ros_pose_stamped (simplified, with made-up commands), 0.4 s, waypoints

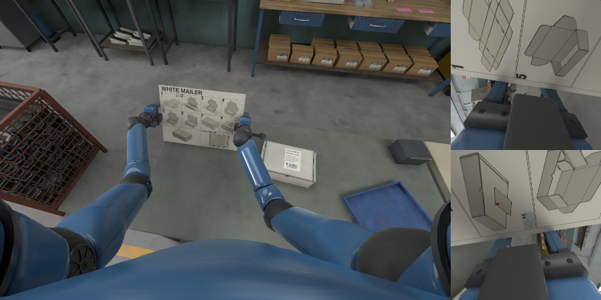R 714 -101 133, 86 -14 -50, 49 -8 87, 66. L 783 343 136, 86 -13 -50, -49 8 -87, 66. Base. Head 0 58. Camera 100 0 841, 53 0 -85, 0 -100 0
right_pose: {position: {x: 0.7140, y: -0.1006, z: 0.1331}, orientation: {x: 0.660, y: 0.560, z: 0.323, w: 0.383}}
right_gripper: {position: 0.0664}
left_pose: {position: {x: 0.7825, y: 0.3432, z: 0.1363}, orientation: {x: -0.562, y: 0.659, z: -0.379, w: 0.327}}
left_gripper: {position: 0.0659}
base: {forward: 0.0000, left: 0.0000, turn_left: 0.000}
head: {pan: 0.001, tilt: 1.013}

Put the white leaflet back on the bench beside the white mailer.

right_pose: {position: {x: 0.7013, y: -0.1040, z: 0.1981}, orientation: {x: 0.654, y: 0.568, z: 0.327, w: 0.379}}
left_pose: {position: {x: 0.7624, y: 0.3250, z: 0.1979}, orientation: {x: -0.567, y: 0.655, z: -0.378, w: 0.327}}
base: {forward: 0.0001, left: 0.0000, turn_left: 0.000}
